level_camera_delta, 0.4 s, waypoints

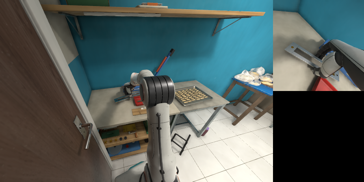R -82 594 733, 0 100 0, -46 0 89, 46, tips 21 30 176, 33 97 178, 9 97 177, -14 59 81, -31 59 73. Camera 1423, 0 59 81, 100 0 0

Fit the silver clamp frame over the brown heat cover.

R501491500500500500485t502530492i498484496m499485495r500502499l501500500
